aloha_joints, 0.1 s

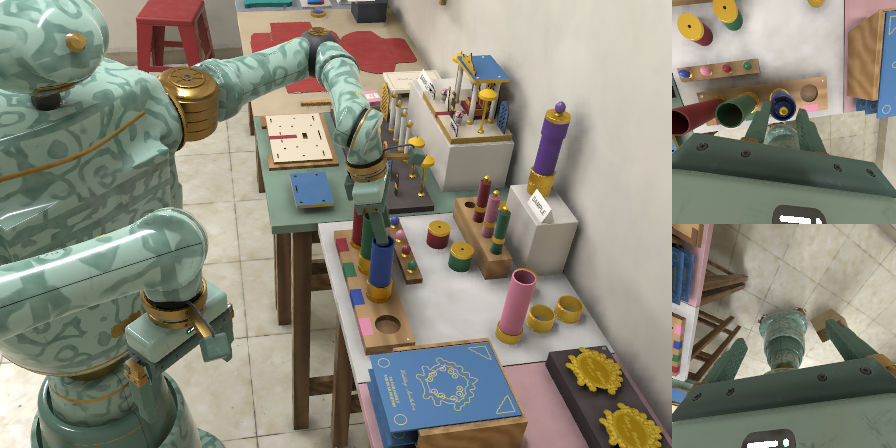R joints 122 29 -100 107 -102 103 -137, 434 -96 284, 0 0 -100, 0 -100 0, 110. L joints 89 90 -82 133 106 -101 -76, 379 406 188, 24 13 -96, 48 -88 0, 36. Torso joints 315. Base. Camera 885 -413 941, -47 63 -61, 78 62 4
[1.552, 1.575, -1.435, 2.323, 1.841, -1.767, -1.333, 0.32, 2.125, 0.505, -1.753, 1.866, -1.780, 1.803, -2.392, 1.00, 0.315, 0.000, 0.000, 0.000]

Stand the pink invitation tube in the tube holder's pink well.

[1.557, 1.574, -1.425, 2.323, 1.860, -1.783, -1.327, 0.33, 2.125, 0.505, -1.753, 1.866, -1.780, 1.803, -2.391, 1.00, 0.315, 0.000, 0.000, 0.000]
